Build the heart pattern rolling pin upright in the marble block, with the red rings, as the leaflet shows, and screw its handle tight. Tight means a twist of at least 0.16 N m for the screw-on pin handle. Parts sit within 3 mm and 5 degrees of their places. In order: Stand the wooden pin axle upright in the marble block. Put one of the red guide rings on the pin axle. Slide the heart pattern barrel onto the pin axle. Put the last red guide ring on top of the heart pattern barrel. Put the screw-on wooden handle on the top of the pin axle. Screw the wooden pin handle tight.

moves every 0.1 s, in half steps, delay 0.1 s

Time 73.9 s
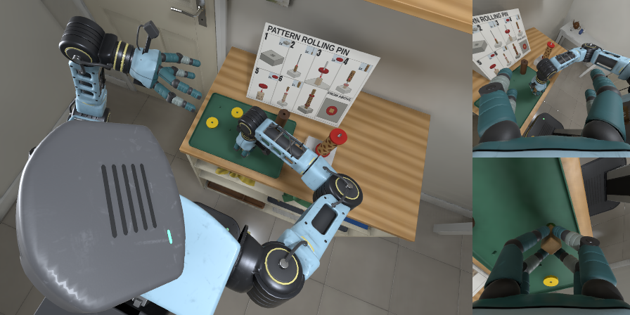C571 R518707327500600500431500427001t519491631i519509631m481509631r481491631e569645271 L478616332589545493511465407112t519566631i519434631m481434631r481566631e397660330

Rt500503499i500495498m500496498r500505498
Rt500508495i500486493m500487493r500513493
Rt500513492i500479487m500479487r500521487
Rt500514492i500478486m500478487r500522487
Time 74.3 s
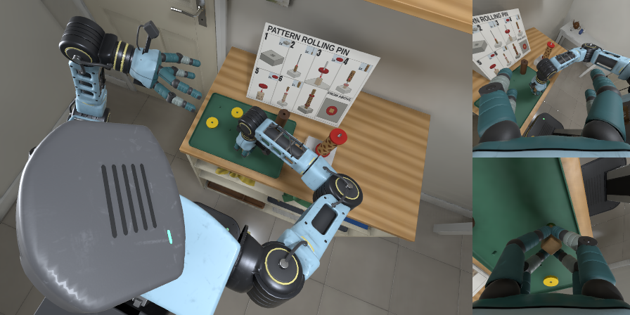C571 R518707327500600500431500427000t519494630i519506631m481507630r481494631e569645271 L478616332589545493511465407112t519566631i519434631m481434631r481566631e397660330

Ri500479487r500520488
Ri500480488
Rt499511494i500481489m500481489
hold
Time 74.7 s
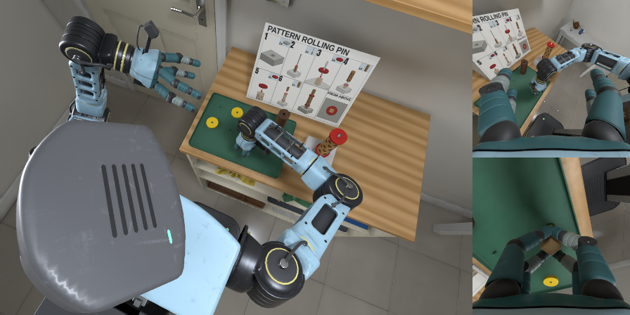C571 R518707327500600500431500427000t520496629i519504629m481504629r481495629e569645271 L478616332589545493511465407112t519566631i519434631m481434631r481566631e397660330

hold
R500486497
R502472497
R514452498502508501500
R530436497502516501500
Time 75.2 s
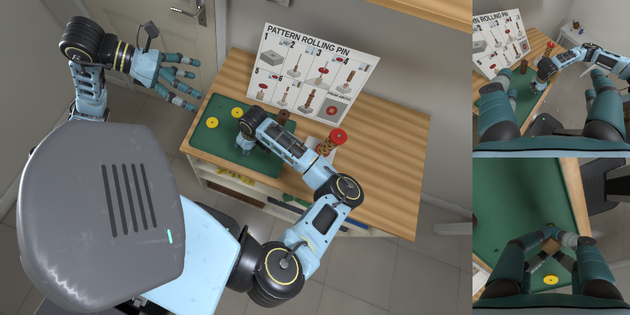C571 R518704327500600500431500427000t520496628i519503629m481503629r481496629e570644271 L478616332589545493511465407112t519566631i519434631m481434631r481566631e397660330

R551420498503524502500
R570410497503528502500m501484491r501517491
R582406494502530501500
R589404494503530500500e539452462
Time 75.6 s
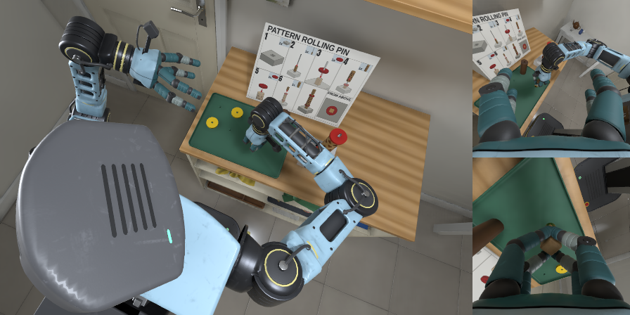C571 R529689327499600502420500439000t520496628i519503629m481502629r481497629e577638266 L478616332589545493511465407112t519566631i519434631m481434631r481566631e397660330

R592406494503530500500e536450462
R594406495502530501500
R596408495500530500500
R598412496500528500500t498511495i501481488m501483489r501518489
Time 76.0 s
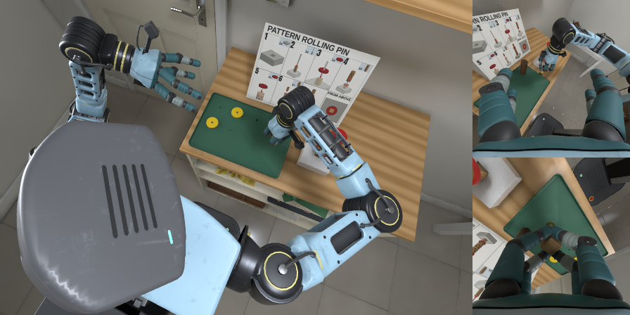C571 R545674327499600504411501454000t520495629i519505630m481503629r481496630e583630258 L478616332589545493511465407112t519566631i519434631m481434631r481566631e397660330

R599414494498528499500
R602418494498530499500
R605420494500532500500
R606424492500532500500i501479488m501482490r501519489
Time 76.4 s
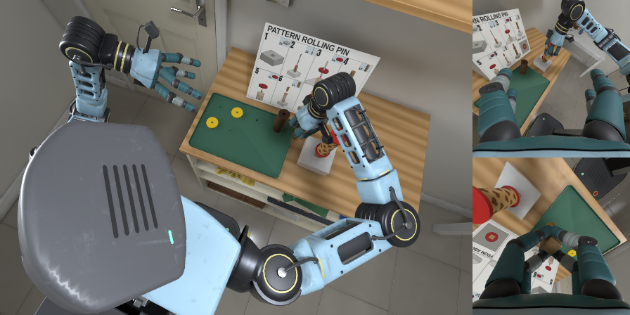C571 R560661326499600504405500468000t520495629i519505630m481504629r481496630e585625255 L479616332589545493511465407112t519566631i519434631m481434631r481566631e397660330

R609428492499534502500i501479488m501482490r501519489
R610436490497534500500t497511494i501479487m501482489r501519488
R604450491497534500500i501479487m502482489r502519488
R592466491497532500500i502479487m502482489r502519488
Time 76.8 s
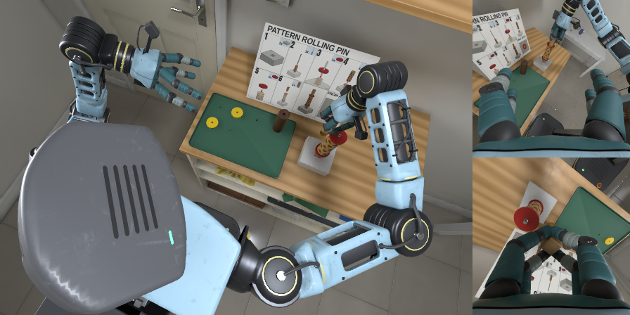C571 R581649325498600503401498490000t520495629i519505630m481504630r481496630e586620251 L479616332589545493511465407112t519566631i519434631m481434631r481566631e397660330

R565488494500524500500i502479488m502482489r502518489
R538506496498516499500i502479487m502482489r502518488
R517512498i502479487m502482489r502519488
R504508498500504497500i502479488m502482490r502519489
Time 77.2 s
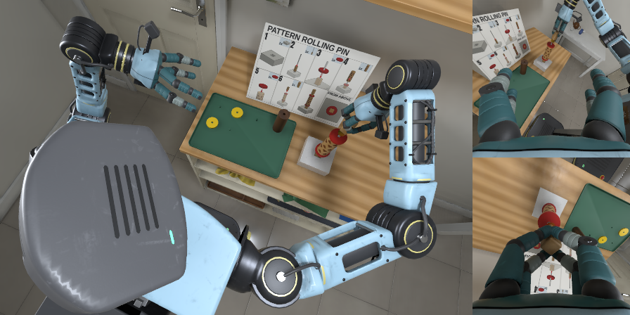C571 R590648324498600502400498501000t520495629i519505630m481504629r481496629e587619251 L479616332589545493511465407112t519566631i519434631m481434631r481566631e397660330

Ri502479488m502483490r502519489
Ri502479487m502483489r502519489
Ri502479488m502483490r502519489
Ri502479488m502483490r502519489
Rt497511495i502479487m502483490r502519489
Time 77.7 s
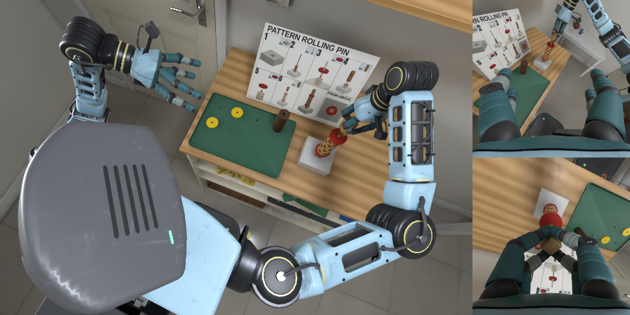C571 R590649324499600502400499502000t520495630i519505630m481504629r481496629e587619251 L479616332589545493511465407112t519566631i519434631m481434631r481566631e397660330

Ri502479487m502483490r502519489
R494498498i502479487m502483490r502519489
Ri502479487m502483489r502519489
Ri502479487m503483489r502519489
Rt497511494i503479487m503483490r503519489
Ri503479487m503483490r503519489
Ri503479487m503483490r503519489
Ri503479487m503483490r503519489
R498500499499500502500i503479487m503483490r503519489
R499504502497500500500i503479487m503483490r503518489
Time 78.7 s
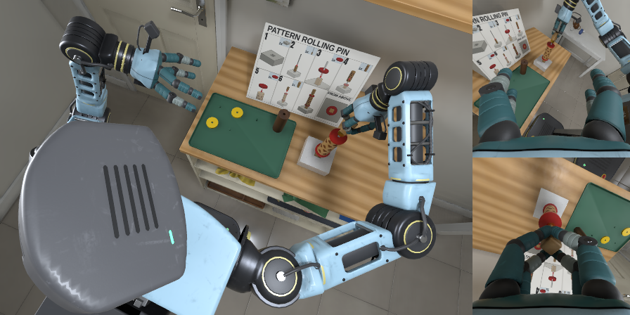C571 R589649324499600502400499502000t520495629i519505630m481504629r481496629e587619251 L479616332589545493511465407112t519566631i519434631m481434631r481566631e397660330

R499506502494500501500i503479487m503483490r503518489
Ri503479487m503483490r503519489e498492506
R498504499i503479487m503483490r503518489
R500506497i503479487m503483490r503518489
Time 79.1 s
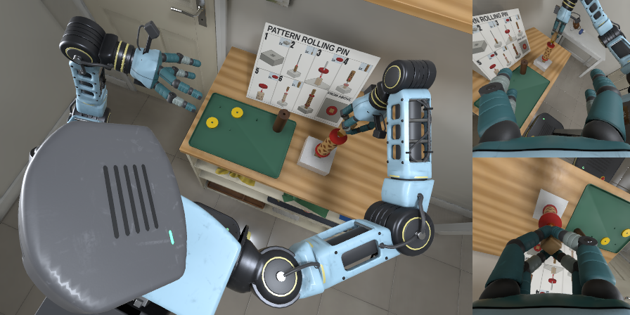C571 R589650325498600500400498502000t520495629i519505630m481504629r481496629e586619252 L479616332589545493511465407112t519566631i519434631m481434631r481566631e397660330

R500508497i503478487m503483490r503518489
R500510497i503478486m503483490r503518489
R498512499i503478486m503483490r503518489
R497512498t496511494i503478486m503483490r503518489
